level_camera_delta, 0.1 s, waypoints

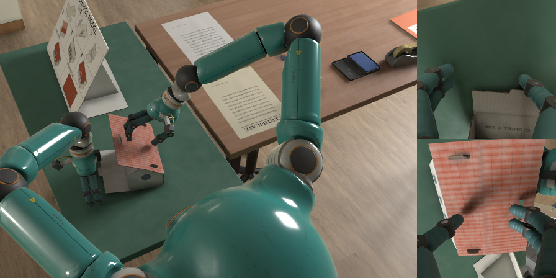R -138 1018 906, -54 83 -15, -80 -56 -22, 66, tips 0 -42 142, 12 41 143, -12 41 143. L -274 1116 809, 5 100 -4, -27 5 96, 95, tips 0 57 146, 12 -55 146, -12 -56 147. Base. Camera 1993, 3 75 67, 100 -5 0

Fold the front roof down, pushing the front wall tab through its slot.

R502509502500500500499t500500500i500500500m500500500 L508509502499500503499t500500499i500499500m500500499 B500500500
